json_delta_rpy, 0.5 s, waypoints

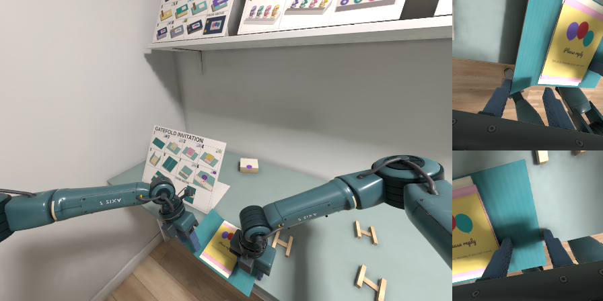R 329 -70 14, -1 -3 -100, -52 -85 4, 50. L 386 115 41, -17 -29 -94, -49 -81 34, 50. Base. Camera 119 0 536, 87 0 -50, 0 -100 0

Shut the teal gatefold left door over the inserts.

{"right": {"position": {"x": -2.6, "y": 0.5, "z": -7.3}, "rotation": {"roll": -0.4, "pitch": 1.1, "yaw": 0.2}, "grip": 0.46}, "left": {"position": {"x": 1.7, "y": -38.8, "z": 22.2}, "rotation": {"roll": -4.6, "pitch": 2.8, "yaw": -0.2}, "grip": 0.45}, "base": {"forward": 0.1, "left": 0.0, "turn_left": 0.0}}
